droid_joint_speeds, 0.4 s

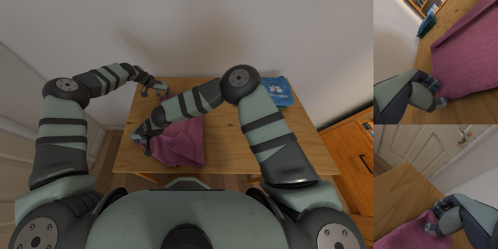R joints 108 -12 66 99 30 10 -53, 339 211 13, 0 0 -100, 26 97 0, 29, tips 12 19 104, 18 61 105, 3 61 106, -11 61 102. L joints 101 24 51 61 22 -37 -97, 621 132 13, 0 -1 -100, -37 93 -1, 24, tips 13 -20 104, 18 -58 105, 3 -57 105, -11 -59 103. Torso joints 647. Base. Head 0 60. Camera 120 2 563, 50 0 -87, 0 -100 0

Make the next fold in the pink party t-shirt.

[0.01, 0.03, -0.01, 0.04, -0.01, 0.02, 0.00, 0.85, 0.004, 0.038, -0.008, 0.000, -0.021, -0.004, 0.000, -0.012, -0.004, 0.000, -0.015, 0.000, -0.01, -0.02, 0.00, -0.02, 0.00, -0.01, 0.01, 0.91, 0.003, -0.039, -0.010, 0.000, 0.021, -0.004, 0.000, 0.015, -0.002, 0.000, 0.016, 0.000, 0.000, 0.000, 0.000, 0.000, 0.00, 0.00]
